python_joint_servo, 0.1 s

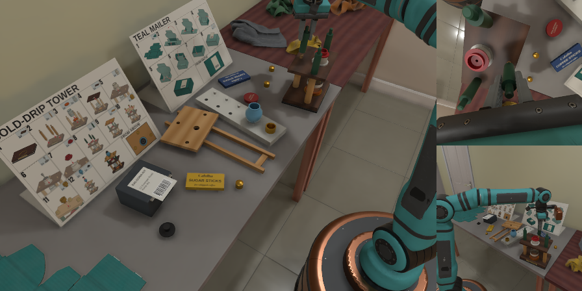R joints 30 5 90 0 84 20, 627 -324 236, 1 0 -100, 76 65 1, 23. Camera 210 736 821, 42 -55 -72, -80 -60 0
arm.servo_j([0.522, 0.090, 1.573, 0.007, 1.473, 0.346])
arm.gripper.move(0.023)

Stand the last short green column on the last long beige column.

arm.servo_j([0.523, 0.090, 1.577, 0.006, 1.468, 0.345])
arm.gripper.move(0.000)
